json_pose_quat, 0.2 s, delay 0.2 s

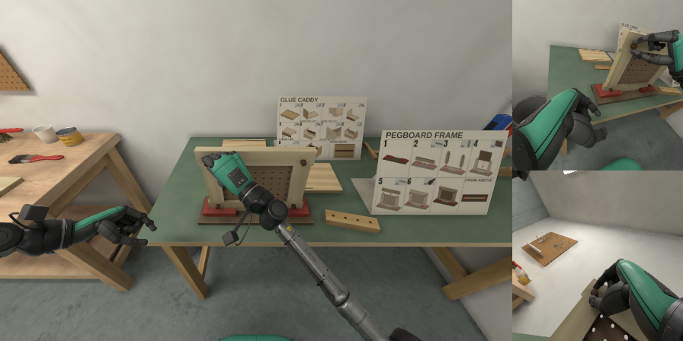R 479 132 251, 72 63 -29, 7 34 94, 5, tips 15 32 124, 16 59 125, 7 45 62, -10 43 56, -22 42 51. L 336 277 139, -10 -75 -66, -99 6 9, 13, tips 15 -27 124, 15 -67 126, 7 -43 74, -10 -40 66, -22 -39 60. Base. Head 0 39. Camera 103 0 558, 75 0 -66, 0 -100 0
{"right": {"position": [0.479, 0.132, 0.251], "rotation": [0.302, 0.250, 0.762, 0.515], "gripper": 0.005, "thumb": [0.015, 0.032, 0.124], "index": [0.016, 0.059, 0.125], "middle": [0.007, 0.045, 0.062], "ring": [-0.010, 0.043, 0.056], "little": [-0.022, 0.042, 0.051]}, "left": {"position": [0.336, 0.277, 0.139], "rotation": [0.328, 0.639, -0.649, 0.252], "gripper": 0.013, "thumb": [0.015, -0.027, 0.124], "index": [0.015, -0.067, 0.126], "middle": [0.007, -0.043, 0.074], "ring": [-0.010, -0.040, 0.066], "little": [-0.022, -0.039, 0.060]}, "base": [0.000, 0.000, 0.000], "head": [0.002, 0.680]}

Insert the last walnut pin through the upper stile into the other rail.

{"right": {"position": [0.478, 0.132, 0.251], "gripper": 0.010, "thumb": [0.015, 0.028, 0.124], "index": [0.015, 0.064, 0.125], "middle": [0.007, 0.045, 0.063], "ring": [-0.010, 0.044, 0.055], "little": [-0.021, 0.042, 0.051]}, "left": {"position": [0.336, 0.277, 0.140], "little": [-0.021, -0.039, 0.060]}, "head": [0.003, 0.680]}
